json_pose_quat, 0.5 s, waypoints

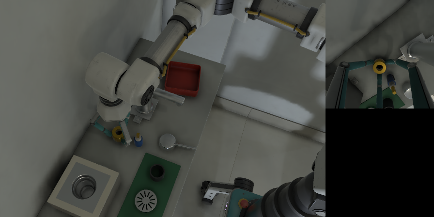R 583 14 19, 0 0 -100, -93 -36 0, 38, tips 0 -26 199, 22 12 199, -22 12 199. Base. Camera 369 355 840, 13 -49 -86, -95 -31 4
{"arm": {"position": [0.583, 0.014, 0.019], "rotation": [0.000, 0.825, -0.566, 0.001], "gripper": 0.038, "thumb": [0.000, -0.026, 0.199], "index": [0.022, 0.012, 0.199], "middle": [-0.022, 0.012, 0.199]}, "base": [0.000, 0.000, 0.000]}

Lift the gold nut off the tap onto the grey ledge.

{"arm": {"position": [0.583, 0.014, 0.018], "gripper": 0.052, "thumb": [0.000, -0.033, 0.199], "index": [0.028, 0.016, 0.199], "middle": [-0.028, 0.016, 0.199]}}
